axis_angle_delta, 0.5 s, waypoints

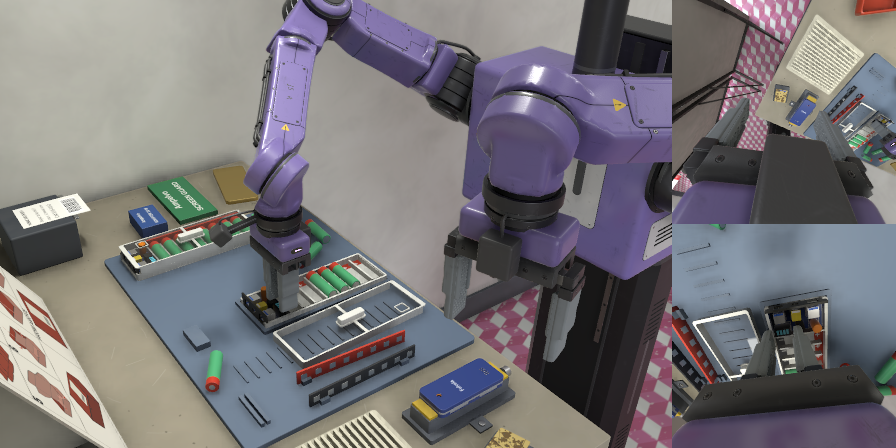R 508 -167 846, 0 0 -100, -4 -100 0, 27. L 523 255 1067, 0 0 -100, 27 -96 0, 94. Base. Camera 990 600 1505, -52 -68 -51, -80 61 0

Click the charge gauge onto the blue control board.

right position: 0.2 0.0 0.0; gripper: 0.0
left position: 0.0 0.0 0.0
base: 0.0 0.0 0.0
